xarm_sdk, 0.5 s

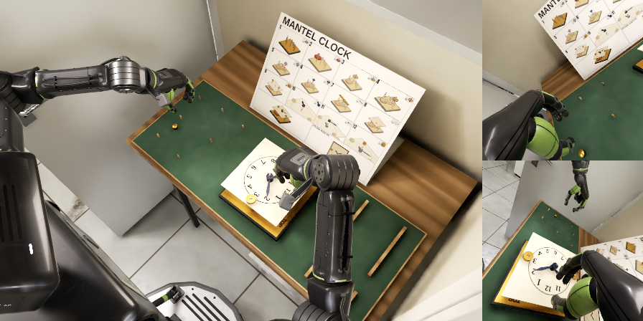R 494 -94 152, 0 0 -100, 20 98 0, 26, tips 15 26 124, 23 67 125, 6 68 125, -10 40 66, -22 39 59. L 498 295 134, 0 0 -100, -100 0 0, 35, tips 15 -22 124, 24 -72 125, 6 -72 125, -10 -40 66, -21 -39 60. Base. Camera 153 -343 1007, 32 38 -87, 68 -73 -8
right.set_servo_cartesian([494.2, -94.5, 152.2, 180.0, 0.1, 168.4])
right.set_gripper_position(231)
right.move_thumb(15.3, 26.2, 124.0)
right.move_index(23.5, 67.1, 125.3)
right.move_middle(6.3, 67.6, 125.1)
right.move_ring(-9.7, 39.8, 66.3)
right.move_little(-21.6, 39.3, 59.3)
left.set_servo_cartesian([497.7, 295.4, 133.5, -179.7, 0.1, -89.8])
left.set_gripper_position(312)
left.move_thumb(14.8, -21.6, 124.1)
left.move_index(24.1, -71.8, 125.3)
left.move_middle(6.3, -71.9, 125.0)
left.move_ring(-9.8, -40.0, 65.9)
left.move_little(-21.1, -39.0, 59.6)
base.move(0.0, 0.0, 0.0)

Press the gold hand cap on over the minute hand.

right.set_servo_cartesian([497.0, -98.9, 153.4, 179.8, 0.2, 157.1])
right.set_gripper_position(232)
right.move_thumb(15.4, 26.0, 124.0)
right.move_index(23.5, 66.4, 125.3)
right.move_middle(6.3, 66.8, 125.1)
right.move_ring(-9.7, 40.2, 65.9)
right.move_little(-21.2, 39.4, 58.7)
left.set_servo_cartesian([497.9, 296.4, 132.9, -179.8, 0.1, -89.8])
left.move_thumb(14.8, -21.6, 124.0)
left.move_ring(-9.8, -39.9, 65.8)
left.move_little(-20.8, -39.0, 59.6)
